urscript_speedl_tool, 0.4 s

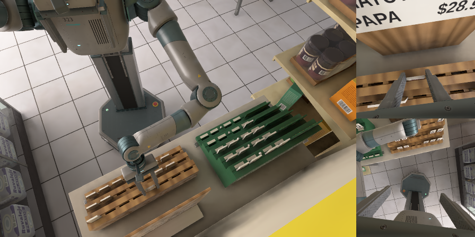R -253 507 477, 0 100 0, -99 0 -14, 128. L -102 983 144, 21 90 -38, -88 0 -48, 51. Base. Camera 1150, 1 90 43, 100 -1 0

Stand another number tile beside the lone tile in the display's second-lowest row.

speedl(in_tool([0.000, 0.000, 0.000, 0.00, 0.00, 0.00]), a=5) # right
rq_move(0) # right
speedl(in_tool([0.000, 0.000, 0.000, 0.00, 0.00, 0.00]), a=5) # left
rq_move(186) # left
set_base([0.000, 0.000, 0.000])
